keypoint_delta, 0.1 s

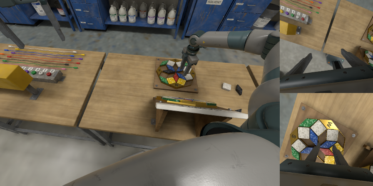R 315 654 610, -1 100 0, 20 1 -98, 53. L -357 265 400, 0 100 0, 94 0 34, 128. Base. Head -20 57. Camera 735, 0 84 54, 100 0 0

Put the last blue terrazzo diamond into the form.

R560500458503500500498500499 L500500500499500500499500500 B500500500 E500500
